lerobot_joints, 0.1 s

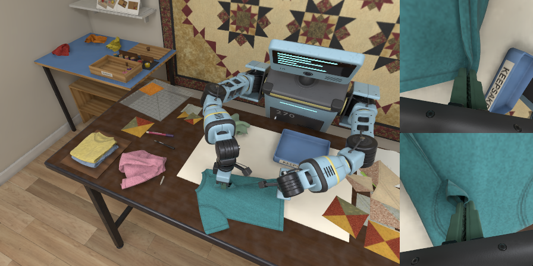R joints 135 19 -106 61 -73 87 -63, 644 -158 35, 0 0 -100, 97 22 0, 3. L joints 128 6 -103 51 -44 106 -31, 524 45 29, -61 -13 -78, -76 -17 62, 2. Torso joints 349. Base. Camera 1242 58 900, -65 -35 -68, -46 89 -1
{"right_j1.pos": 135.3, "right_j2.pos": 19.2, "right_j3.pos": -106.0, "right_j4.pos": 61.4, "right_j5.pos": -72.7, "right_j6.pos": 86.7, "right_j7.pos": -63.0, "right_grip.pos": 2, "left_j1.pos": 127.9, "left_j2.pos": 6.4, "left_j3.pos": -103.3, "left_j4.pos": 50.6, "left_j5.pos": -44.4, "left_j6.pos": 106.3, "left_j7.pos": -31.3, "left_grip.pos": 2, "t1.pos": 349.5, "forward.pos": 0.0, "left.pos": 0.0, "turn_left.pos": 0.0}

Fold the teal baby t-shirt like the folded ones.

{"right_j1.pos": 135.0, "right_j2.pos": 18.9, "right_j3.pos": -106.0, "right_j4.pos": 60.8, "right_j5.pos": -72.8, "right_j6.pos": 86.6, "right_j7.pos": -63.4, "right_grip.pos": 0, "left_j1.pos": 126.8, "left_j2.pos": 4.6, "left_j3.pos": -103.2, "left_j4.pos": 45.9, "left_j5.pos": -43.8, "left_j6.pos": 109.1, "left_j7.pos": -33.1, "left_grip.pos": 0, "t1.pos": 349.4, "forward.pos": 0.0, "left.pos": -0.1, "turn_left.pos": 0.0}
